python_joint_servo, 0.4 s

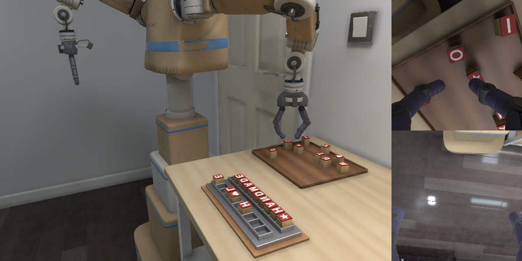R joints 121 8 -122 98 -59 27 88, 388 -129 251, 0 0 -100, 0 100 0, 126, tips 0 -74 146, 0 74 147. L joints 91 110 122 115 61 -13 17, -219 427 68, 1 0 -100, -85 52 0, 29, tips 0 23 146, 0 -22 147. Torso joints 578. Base. Camera 411 1083 395, -38 -86 -33, -91 42 -5
right.servo_j([2.117, 0.146, -2.124, 1.712, -1.037, 0.466, 1.542])
right.gripper.move(0.126)
right.move_thumb(0.000, -0.074, 0.146)
right.move_index(0.000, 0.074, 0.147)
left.servo_j([1.583, 1.925, 2.131, 2.003, 1.060, -0.227, 0.293])
left.gripper.move(0.029)
left.move_thumb(0.000, 0.023, 0.146)
left.move_index(0.000, -0.022, 0.147)
torso.move(0.578)
base.move(0.000, 0.000, 0.000)

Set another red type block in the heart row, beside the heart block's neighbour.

right.servo_j([2.113, 0.143, -2.125, 1.709, -1.036, 0.464, 1.542])
left.servo_j([1.591, 2.049, 2.171, 1.973, 1.002, -0.232, 0.449])
left.move_index(0.000, -0.023, 0.147)
torso.move(0.579)
